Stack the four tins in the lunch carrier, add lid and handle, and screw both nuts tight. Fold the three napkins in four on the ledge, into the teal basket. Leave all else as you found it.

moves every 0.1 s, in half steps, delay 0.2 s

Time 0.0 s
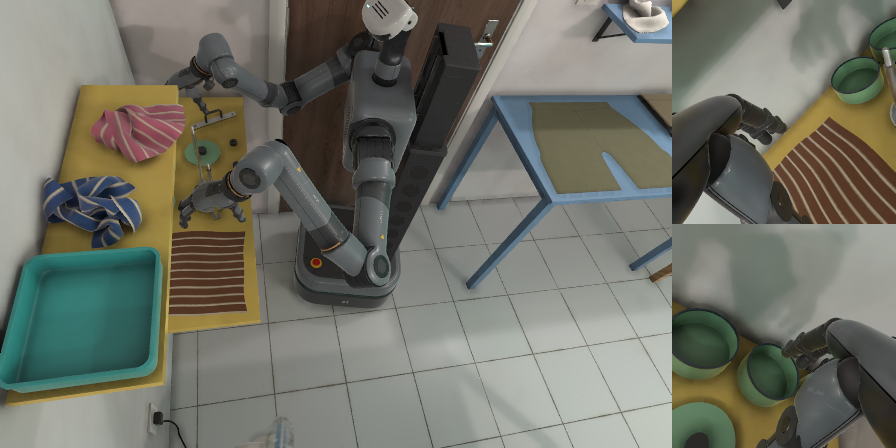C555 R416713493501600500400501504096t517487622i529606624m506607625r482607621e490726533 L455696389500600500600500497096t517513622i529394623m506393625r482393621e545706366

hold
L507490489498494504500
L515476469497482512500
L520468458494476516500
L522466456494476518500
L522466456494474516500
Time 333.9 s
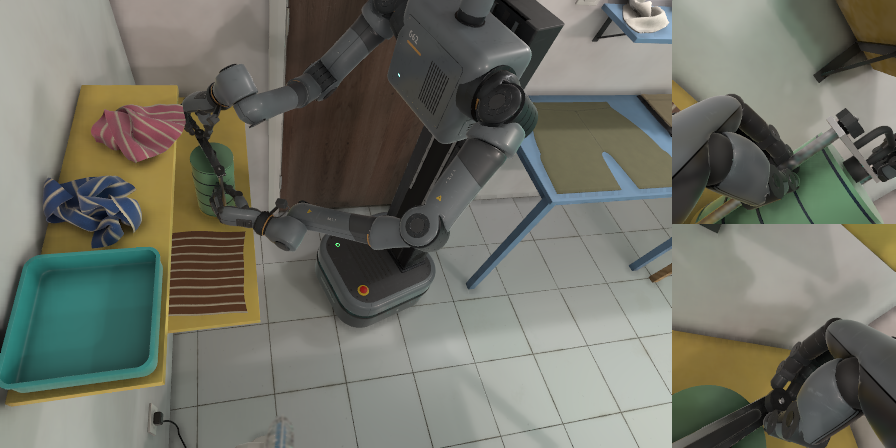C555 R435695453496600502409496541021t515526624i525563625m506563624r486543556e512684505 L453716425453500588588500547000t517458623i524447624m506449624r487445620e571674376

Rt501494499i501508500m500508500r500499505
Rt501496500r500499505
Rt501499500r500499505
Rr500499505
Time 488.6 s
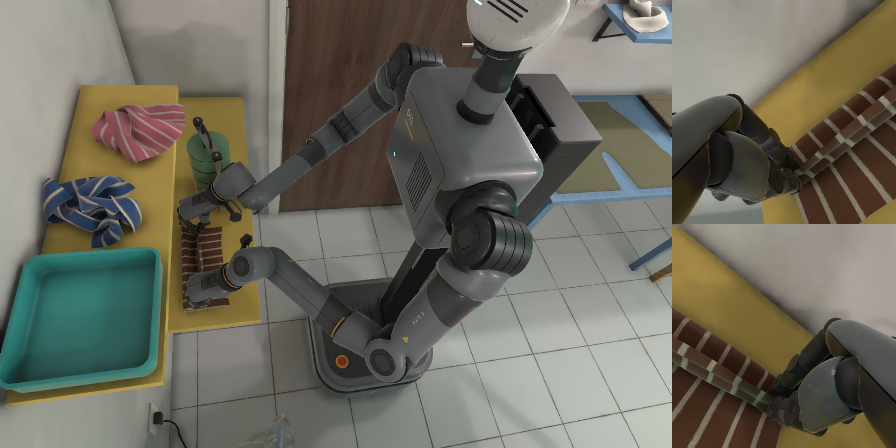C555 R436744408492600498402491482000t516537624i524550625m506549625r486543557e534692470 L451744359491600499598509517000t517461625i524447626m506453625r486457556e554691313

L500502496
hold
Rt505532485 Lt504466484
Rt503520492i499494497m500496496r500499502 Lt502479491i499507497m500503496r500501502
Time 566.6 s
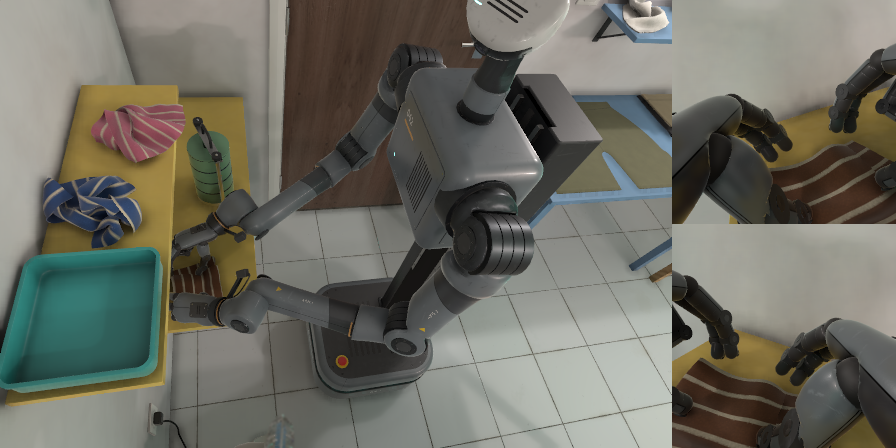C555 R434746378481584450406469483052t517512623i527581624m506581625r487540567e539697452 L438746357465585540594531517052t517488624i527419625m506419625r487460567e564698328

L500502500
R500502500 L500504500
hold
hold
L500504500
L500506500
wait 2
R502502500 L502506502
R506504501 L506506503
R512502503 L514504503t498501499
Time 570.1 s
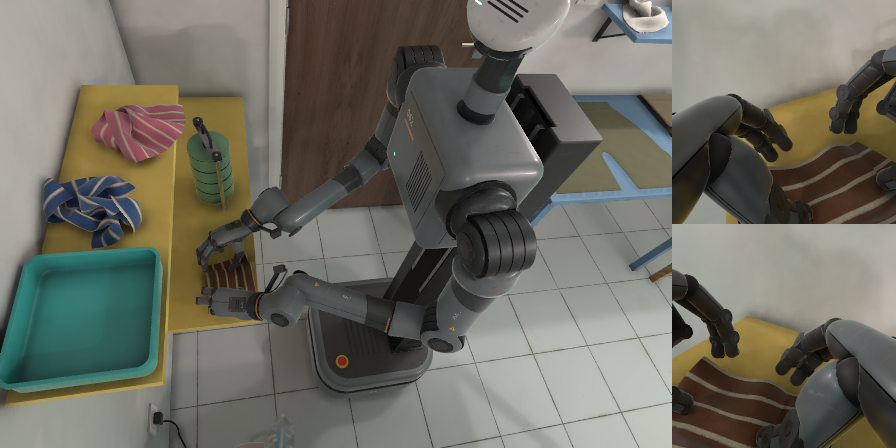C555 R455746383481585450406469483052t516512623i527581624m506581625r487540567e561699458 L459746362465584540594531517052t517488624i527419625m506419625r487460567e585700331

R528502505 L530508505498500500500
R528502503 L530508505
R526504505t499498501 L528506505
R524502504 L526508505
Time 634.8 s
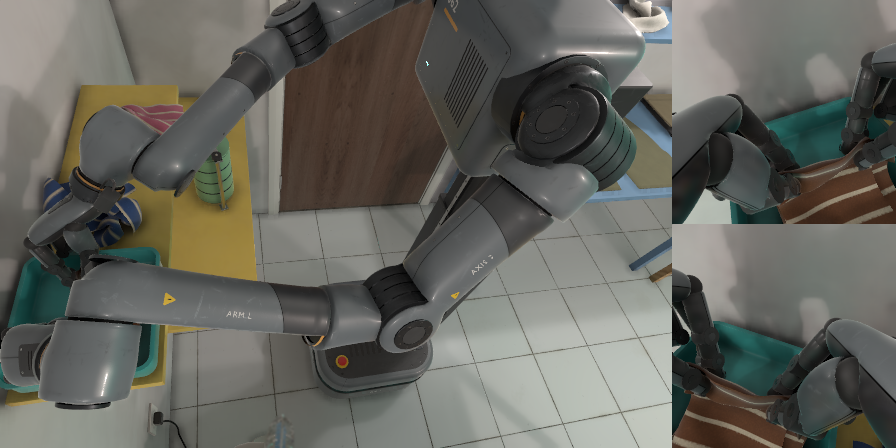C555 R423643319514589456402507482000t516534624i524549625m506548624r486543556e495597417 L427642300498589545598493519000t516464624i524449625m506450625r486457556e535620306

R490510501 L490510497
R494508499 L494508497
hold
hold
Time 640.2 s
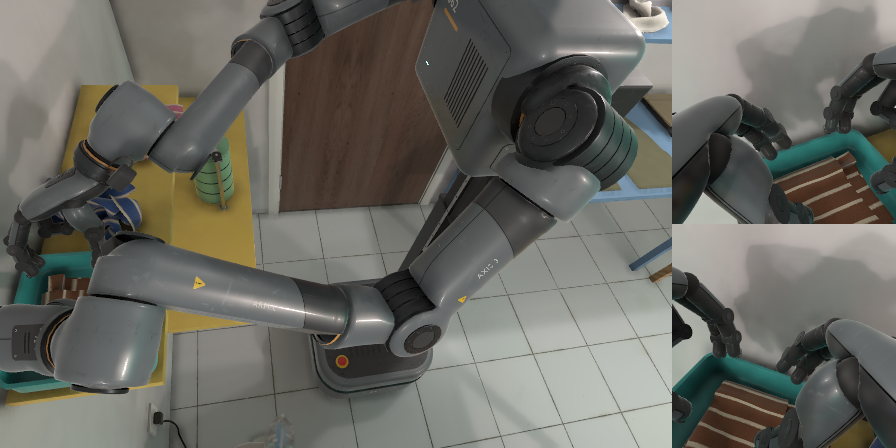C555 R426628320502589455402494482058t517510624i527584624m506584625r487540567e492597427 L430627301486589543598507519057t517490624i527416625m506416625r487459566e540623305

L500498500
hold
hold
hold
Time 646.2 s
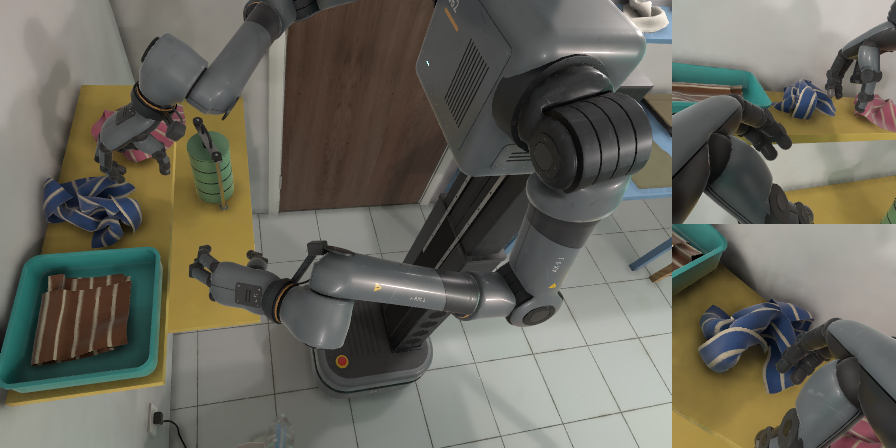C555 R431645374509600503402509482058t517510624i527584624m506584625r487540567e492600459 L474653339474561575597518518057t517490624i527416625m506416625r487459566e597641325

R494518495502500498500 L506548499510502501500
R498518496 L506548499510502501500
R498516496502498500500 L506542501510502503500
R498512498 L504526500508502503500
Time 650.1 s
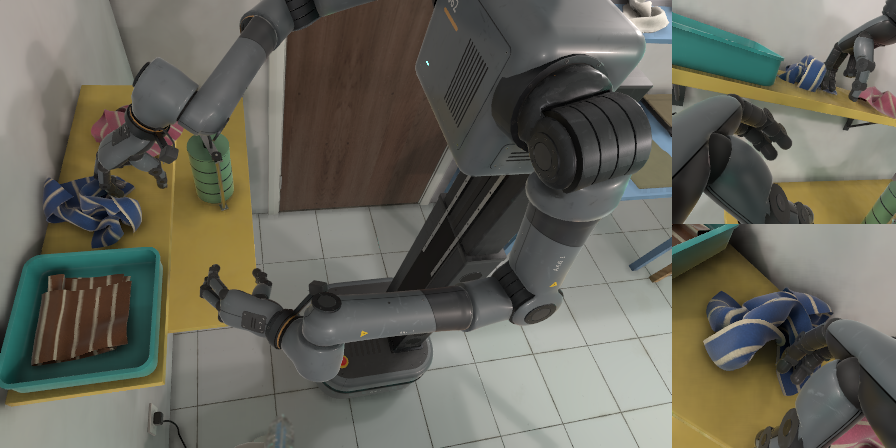C555 R430653372511599507402512482058t517510624i527584624m506584625r487540567e492602454 L476669339475549583597518518057t517490624i527416625m506416625r487459566e597641325

R500502500
hold
R502502500
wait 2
Ri500499501
R498502502
R494500503
R489498507
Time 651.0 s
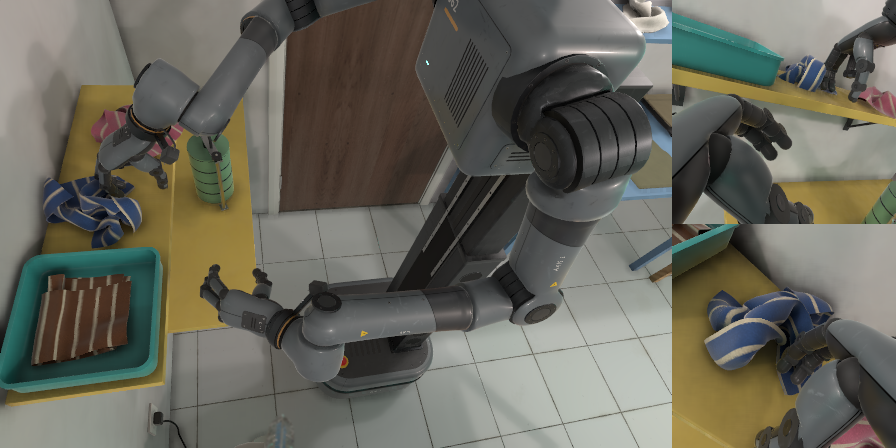C555 R430653372511599507402512482058t517510624i527584625m506584625r487540567e492602454 L476669339475549583597518518057t517490624i527416625m506416625r487459566e597641325

R485498509
R483500506e494490497
R490504501
R496506500
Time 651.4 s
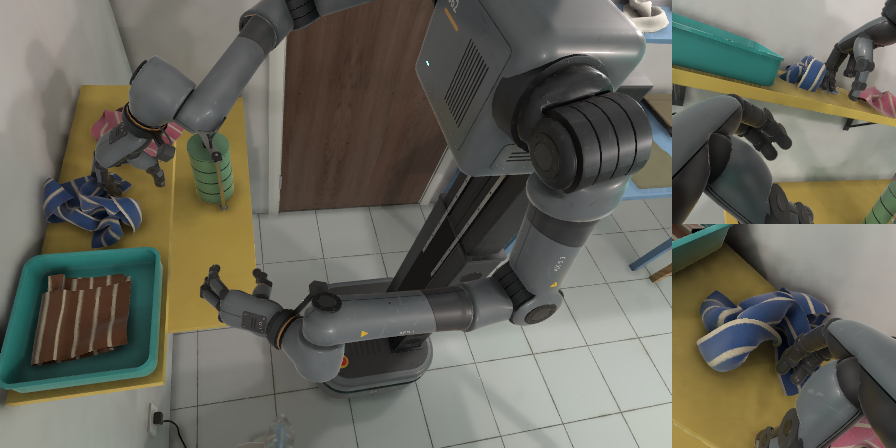C555 R427653373511599507402512482057t517510624i527583625m506584625r487540567e491601454 L476669339475549583597518518057t517490624i527416625m506416625r487459566e597641325

hold
Ri500502499
hold
hold
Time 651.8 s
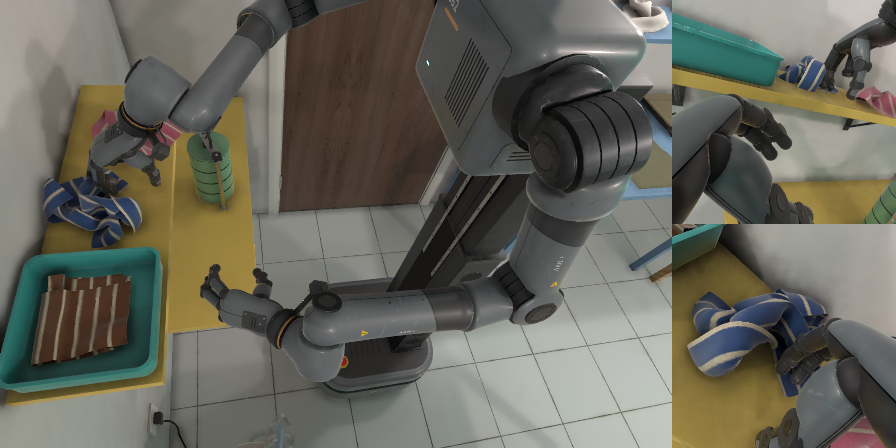C555 R426653373510599507402512482057t517510624i527582625m506584625r487540567e491600453 L476669339475549583597518518057t517490624i527416625m506416625r487459566e597641325

Ri500502500
R502504500
R510504503500496498500
R518504504500492498500i500502501
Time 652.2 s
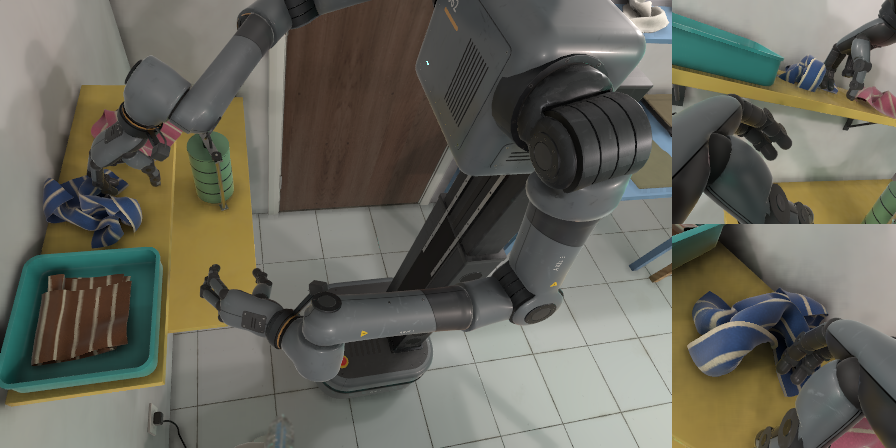C555 R426653373510599507402512482057t517510624i527583624m506584625r487540567e491601454 L476669339475549583597518518057t517490624i527416625m506416625r487459566e597641325

R520504504500492498500
R521504506502492498500
R523504506502490498500i500498500
R523504506500490498500i500497500
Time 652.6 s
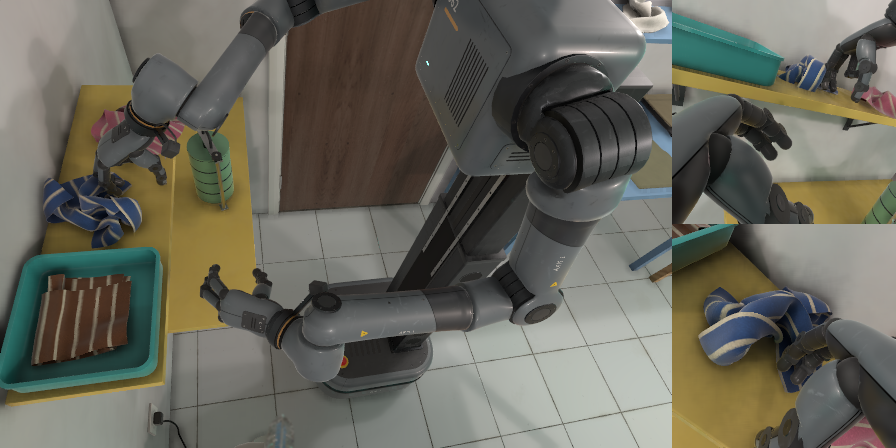C555 R430653374510599508403512477059t517510624i527587625m506584625r487540567e492601457 L476669339475549583597518518057t517490624i527416625m506416625r487459566e597641325

R521504506500490498500i500497500
R521504506500490498500i500497500
R521504506502490498500i500497500
R523504506502488498500
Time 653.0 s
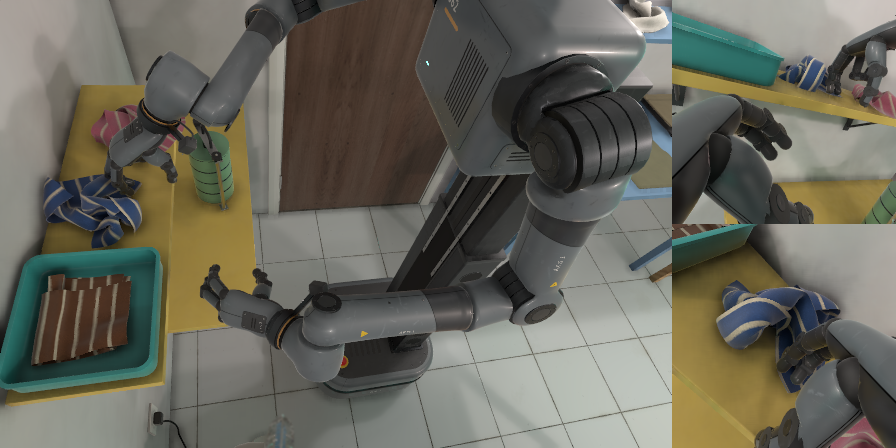C555 R434653375509599508406512469058t517510624i527585625m506584625r487540567e493602461 L476669339475549583597518518057t517490624i527416625m506416625r487459566e597641325

R525504509500488498500i500498500
R525504509500488498500
R525504509500488498500i500498500
R525504509500488498500
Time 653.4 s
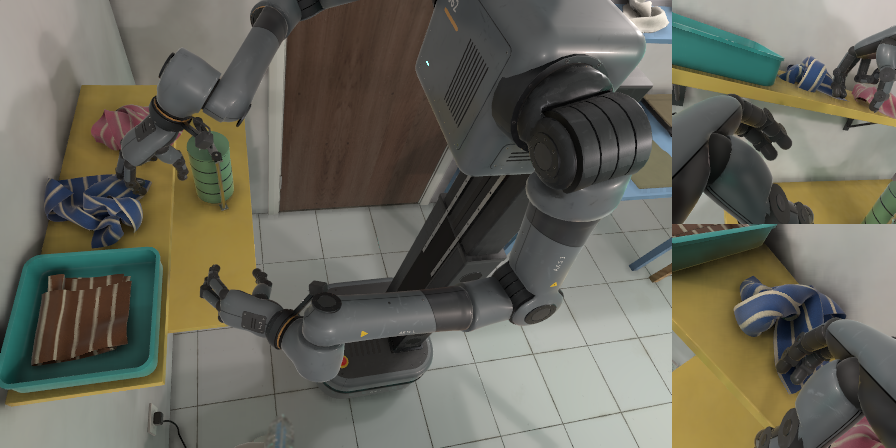C555 R439653377509599509408512461057t517510624i527583625m506584625r487540567e494602465 L476669339475549583597518518057t517490624i527416625m506416625r487459566e597641325

R525504509502488498500
R523504508502490498500e502494518
R516504506500494498500
hold
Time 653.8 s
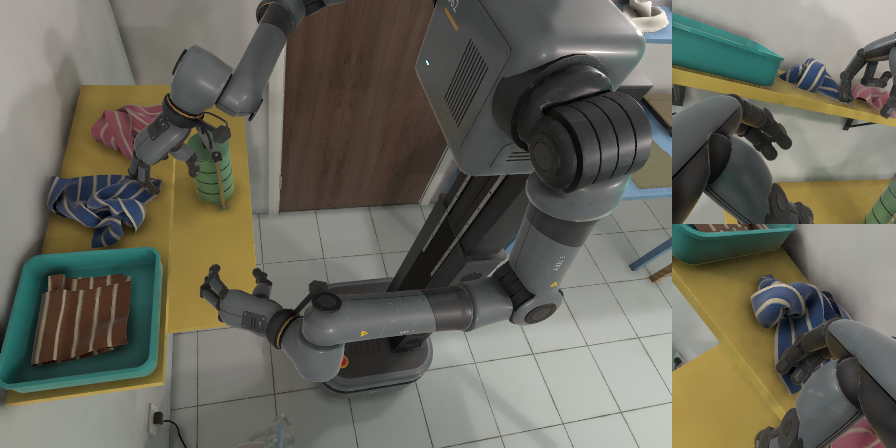C555 R443653378508599510412512455057t517510624i527583625m506584625r487540567e495603469 L476669339475549583597518518057t517490624i527416625m506416625r487459566e597641325

hold
Ri500499500
hold
R502498500
R502492500
R500486500i500501500
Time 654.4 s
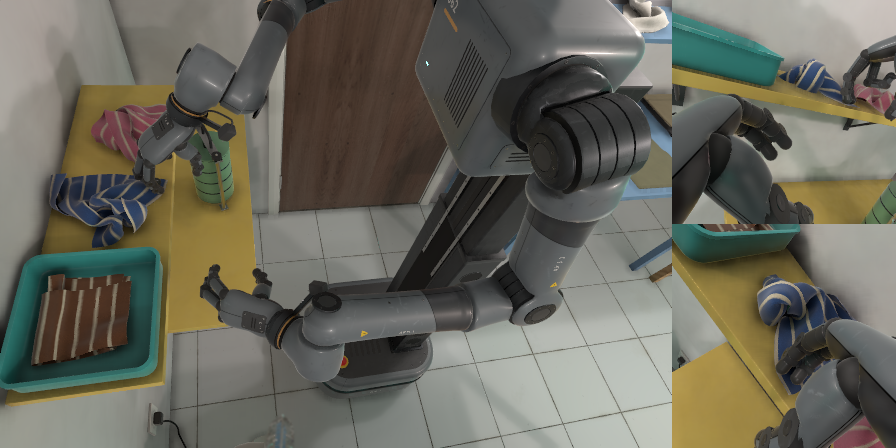C555 R445653379508599510412512453057t517510624i527583625m506584625r487540567e495602470 L476669339475549583597518518057t517490624i527416625m506416625r487459566e597641325

R498484498
R492486497
R486490497
R482492496
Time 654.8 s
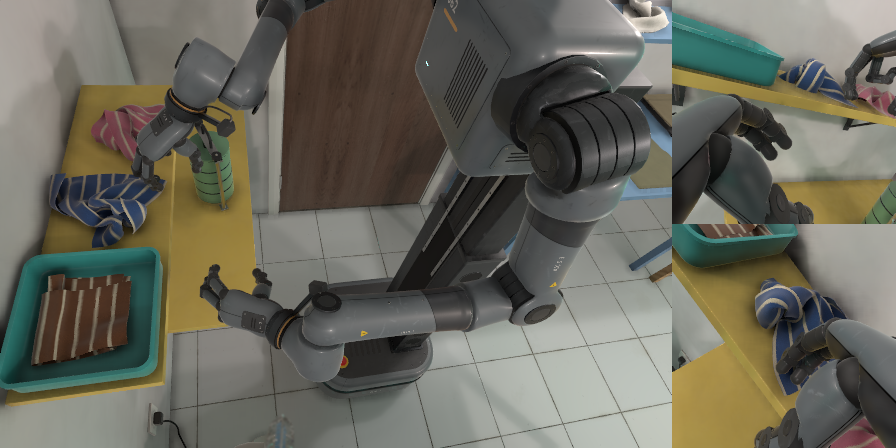C555 R444650378509599510412512453057t517510624i527583625m506584625r487540567e495601470 L476669339475549583597518518057t517490624i527416625m506416625r487459566e597641325

R482494496
R482502496
R484512496
R492520499
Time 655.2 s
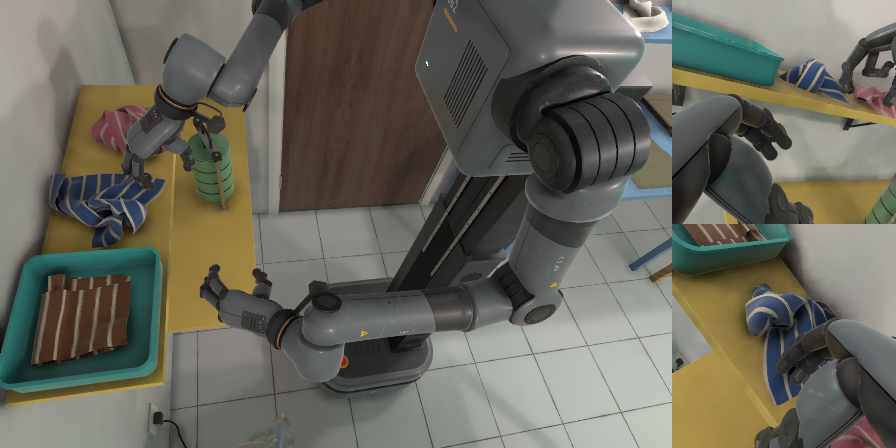C555 R440649377509599510412513453057t517510624i527583625m506584625r487540567e494600468 L476669339475549583597518518057t517490624i527416625m506416625r487459566e597641325

R498522500
R500516500
hold
hold
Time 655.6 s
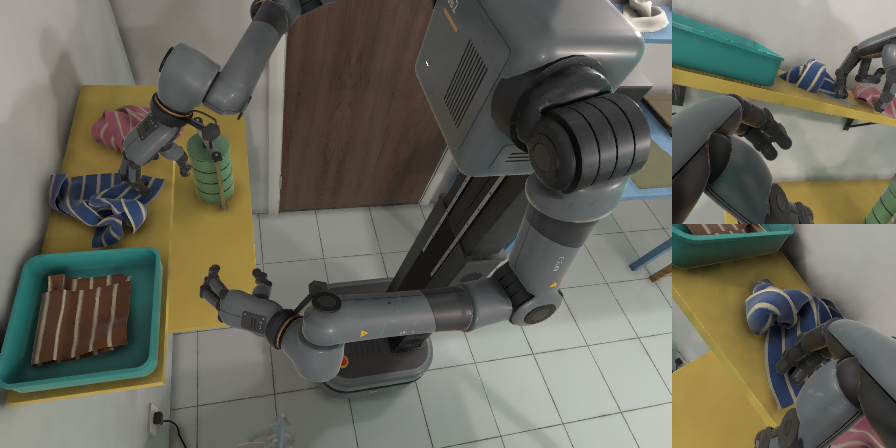C555 R439653377509599510412512453057t517510624i527583625m506584625r487540567e494601467 L476669339475549583597518518057t517490624i527416625m506416625r487459566e597641325

hold
R510502503
R520502504
R524502504
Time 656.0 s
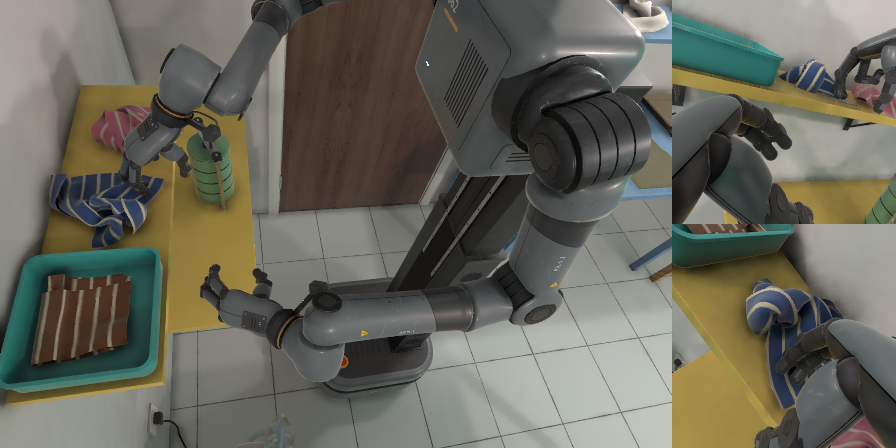C555 R440653377508599510412512453058t517510624i527584625m506584625r487540567e494601467 L476669339475549583597518518057t517490624i527416625m506416625r487459566e597641325

R526502505
R524502502
R524502502
R522502502
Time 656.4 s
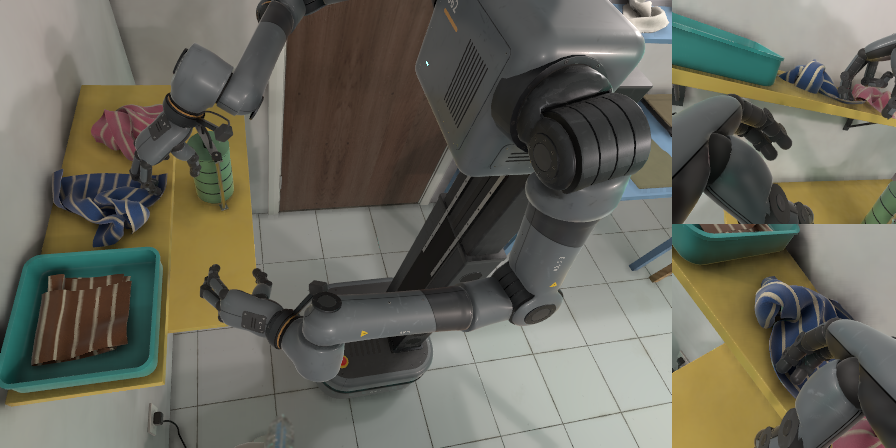C555 R445653378508599510412512453058t517510624i527584625m506584625r487540567e496602470 L476669339475549583597518518057t517490624i527416625m506416625r487459566e597641325

R520502504
R514502503
hold
Ri500498501
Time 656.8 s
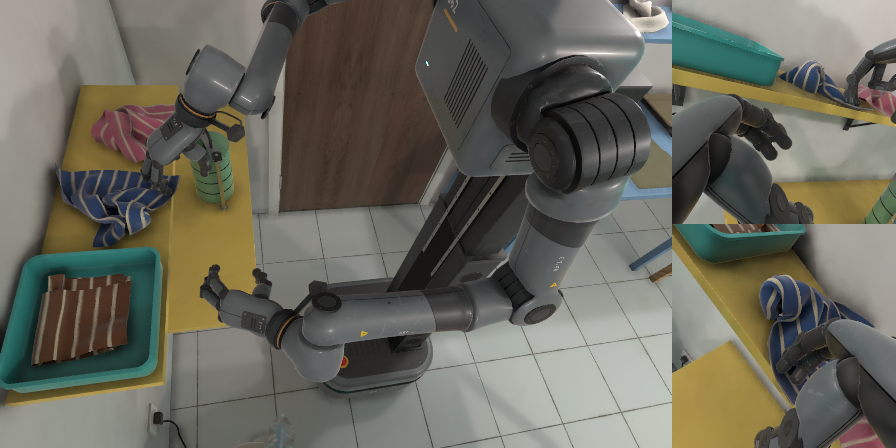C555 R448653379508599510412512453058t517510624i527584625m506584625r487540567e497603472 L476669339475549583597518518057t517490624i527416625m506416625r487459566e597641325

hold
Ri500498500
R504504500496500498500
R508502503492500495500
R510502505491500493500
R508500505491502493500e507496515
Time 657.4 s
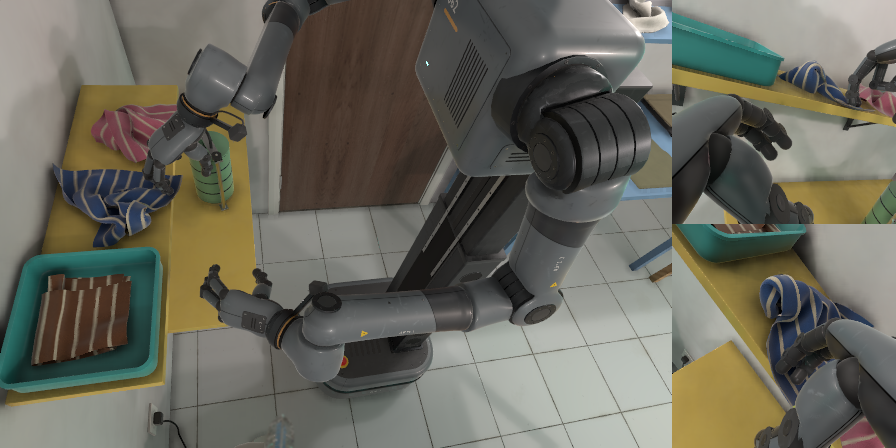C555 R449653379509599508412512453057t517510624i527583625m506584625r487540567e498604473 L476669339475549583597518518057t517490624i527416625m506416625r487459566e597641325

hold
Ri500501500
R500502500
hold
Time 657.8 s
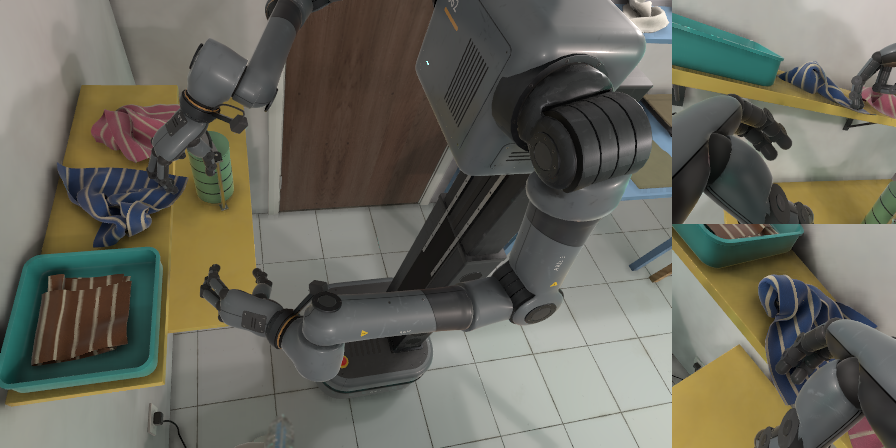C555 R450653379512599503412512453057t517510624i527583625m506584625r487540567e498603475 L476669339475549583597518518057t517490624i527416625m506416625r487459566e597641325

R500500500498500500500t500497500i500503500m500503500
R504488504492502503500t500495500i501505500m500506500
R507474507485504507500m500507500
R507466509481504508500m500503500
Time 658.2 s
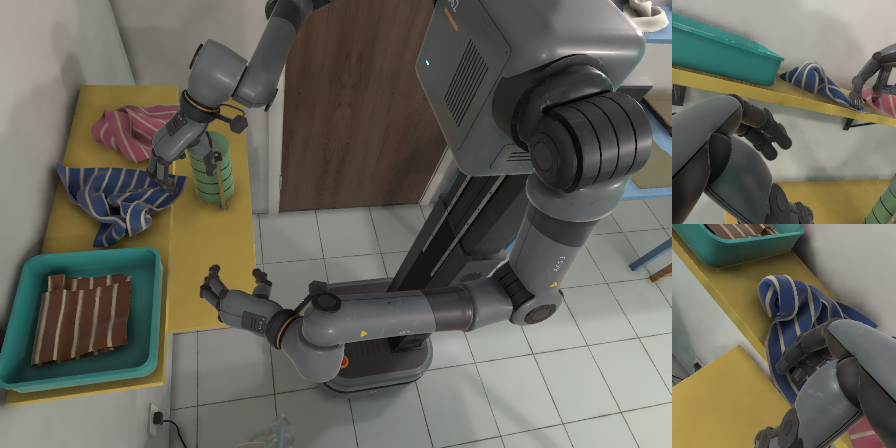C555 R450652379512599502412512453060t517508624i527585625m506585625r487540567e499603476 L476669339475549583597518518057t517490624i527416625m506416625r487459566e597641325

R509468509479504508500
R509480507477504508500m500499500
R509492507475504508500
R510496505473502507500
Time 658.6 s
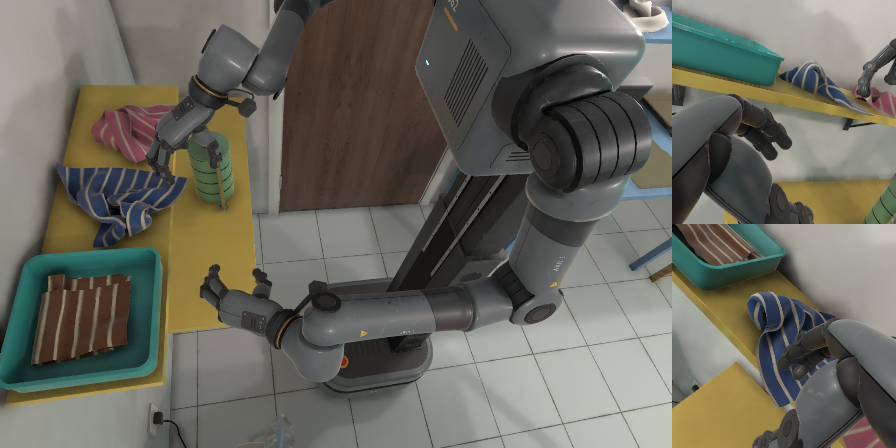C555 R452646381506599487411500455067t517505624i527588625m506590625r487540567e505605484 L476669339475549583597518518057t517490624i527416625m506416625r487459566e597641325

R510498505471502507500
R511498507471502507500
R511498507473502507500
R512498505473502507500
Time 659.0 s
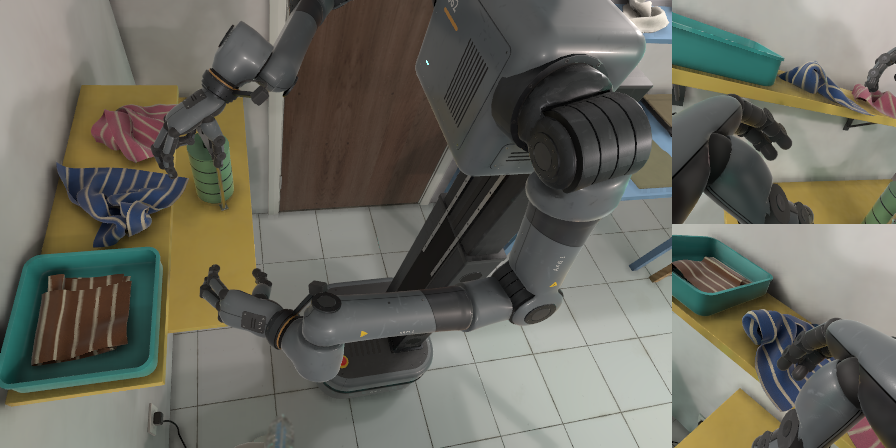C555 R453645381501595470410488458067t517505624i527588625m506589625r487540567e511608489 L476669339475549583597518518057t517490624i527416625m506416625r487459566e597641325

R510500505473502507500
R510500505473502507500
R510500503473502507500
R510500503471502507500
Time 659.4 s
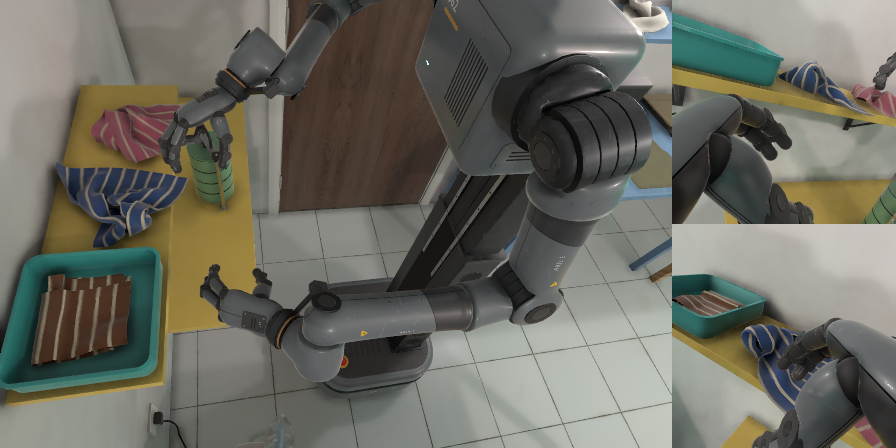C555 R455644382496587451410475463067t517505624i527588625m506589625r487540567e522614494 L476669339475549583597518518057t517490624i527416625m506416625r487459566e597641325

R510500505471502507500
R512500505473502507500
R510500505475502510500
R508504503480502516500
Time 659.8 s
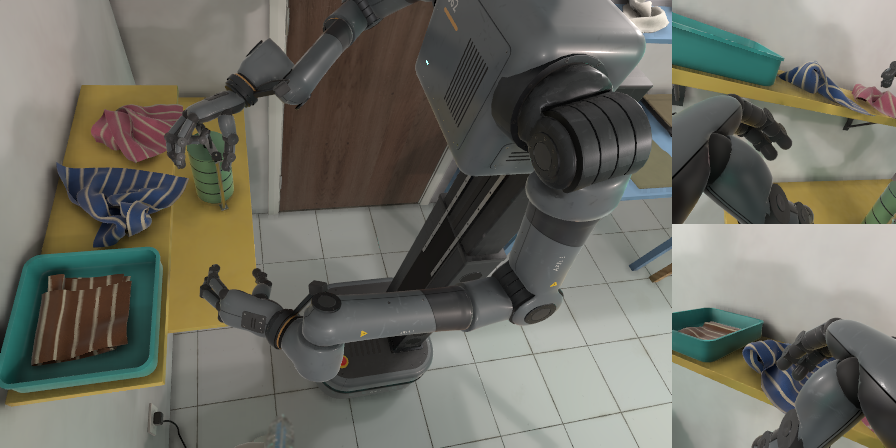C555 R458643382490573433412463472067t517505624i527588625m506589625r487540567e537623494 L476669339475549583597518518057t517490624i527416625m506416625r487459566e597641325

R506510501490502523500
R506512501493504525500
R506512501493504525500
R508512501493504525500
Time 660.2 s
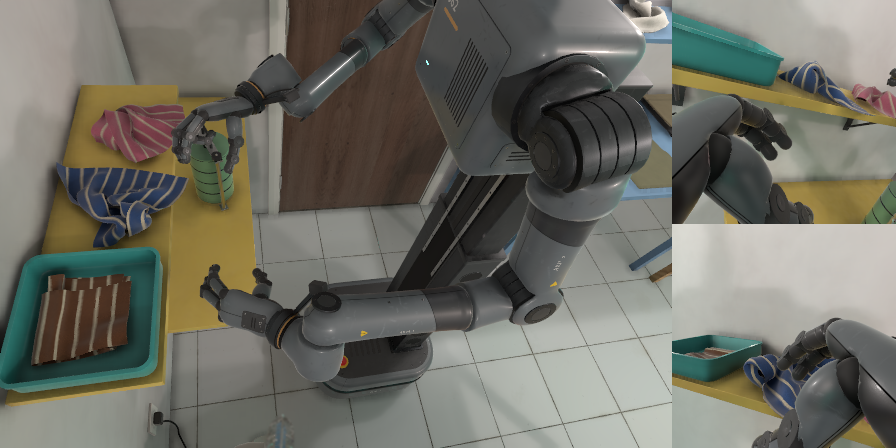C555 R459644383482564425416450478067t517505624i527588625m506589625r487540567e547629489 L476669339475549583597518518057t517490624i527416625m506416625r487459566e597641325

R506510501493504527500
R506512503493504527500
R506514501495504526500
R506512501495504526500
